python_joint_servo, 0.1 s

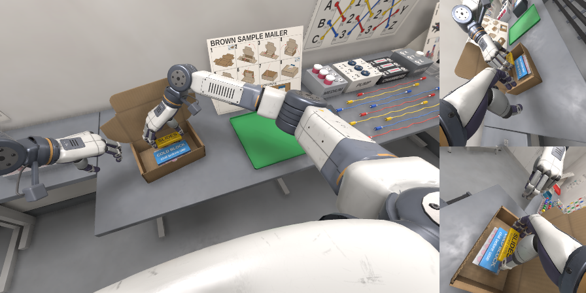R joints 66 19 -70 77 94 -71 -53, 543 27 107, 0 0 -100, -20 98 0, 82, tips 15 -7 124, 21 89 125, 4 90 125, -13 81 122, -28 82 109. L joints 38 62 -42 119 79 -60 -28, 479 202 146, 18 1 -98, -35 94 -6, 45, tips 15 -17 125, 24 -77 125, 6 -77 125, -10 -40 66, -22 -39 60. Torso joints 712. Base. Head -19 55. Camera 119 -22 613, 55 -18 -82, -32 -95 0
right.servo_j([1.146, 0.328, -1.230, 1.339, 1.634, -1.238, -0.919])
right.gripper.move(0.082)
right.move_thumb(0.015, -0.007, 0.124)
right.move_index(0.021, 0.089, 0.125)
right.move_middle(0.004, 0.090, 0.125)
right.move_ring(-0.013, 0.081, 0.122)
right.move_little(-0.028, 0.082, 0.109)
left.servo_j([0.660, 1.074, -0.730, 2.083, 1.381, -1.045, -0.493])
left.gripper.move(0.045)
left.move_thumb(0.015, -0.017, 0.125)
left.move_index(0.024, -0.077, 0.125)
left.move_middle(0.006, -0.077, 0.125)
left.move_ring(-0.010, -0.040, 0.066)
left.move_little(-0.022, -0.039, 0.060)
torso.move(0.712)
base.move(0.000, 0.000, 0.000)
head.move(-0.323, 0.957)

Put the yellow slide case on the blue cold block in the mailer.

right.servo_j([1.116, 0.319, -1.237, 1.312, 1.620, -1.215, -0.950])
right.gripper.move(0.067)
right.move_thumb(0.015, 0.011, 0.127)
right.move_index(0.021, 0.079, 0.125)
right.move_middle(0.004, 0.083, 0.125)
right.move_ring(-0.013, 0.082, 0.122)
right.move_little(-0.027, 0.082, 0.109)
left.servo_j([0.661, 1.073, -0.730, 2.082, 1.382, -1.045, -0.494])
left.gripper.move(0.046)
left.move_little(-0.021, -0.039, 0.060)
